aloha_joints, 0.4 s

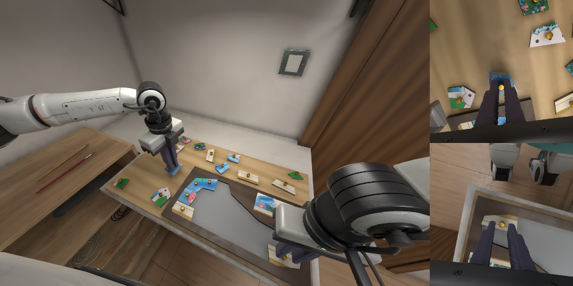R joints 134 26 -130 140 -74 51 98, 265 -122 61, 0 0 -100, 5 100 0, 24. L joints 93 55 -93 109 -89 89 -52, 437 250 60, 0 0 -100, 96 -28 0, 10. Torso joints 350. Base. Camera 151 21 467, 72 18 -67, 24 -97 0
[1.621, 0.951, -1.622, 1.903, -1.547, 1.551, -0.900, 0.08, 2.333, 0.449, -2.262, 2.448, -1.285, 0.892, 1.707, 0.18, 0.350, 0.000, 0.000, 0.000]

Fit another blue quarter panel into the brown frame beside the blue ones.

[1.641, 0.781, -1.592, 1.923, -1.519, 1.584, -1.135, 0.00, 2.257, 0.562, -2.257, 2.263, -1.251, 1.023, 1.461, 0.18, 0.351, 0.000, 0.000, 0.000]
